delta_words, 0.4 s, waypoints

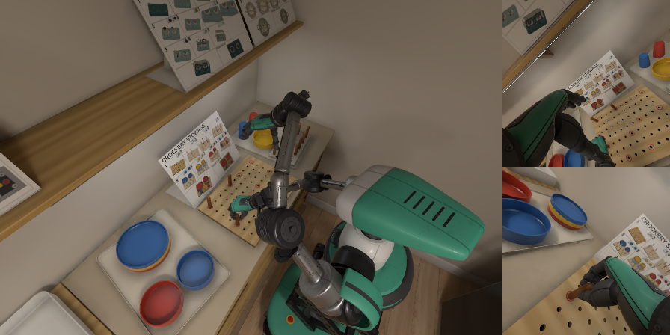R -26 922 511, -8 100 3, -97 -9 21, 9, tips 15 37 126, 21 61 126, 2 60 126, -10 40 66, -21 39 60. L 60 569 625, 0 100 0, 83 0 -55, 96, tips 15 12 123, 21 -106 124, 4 -106 125, -13 -107 122, -28 -104 102. Base. Camera 1895, 3 75 66, 100 -4 0

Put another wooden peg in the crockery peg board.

R down 3 close 9t498504498i500495499m501493497r499500500l500500500 L right 0 B500500500
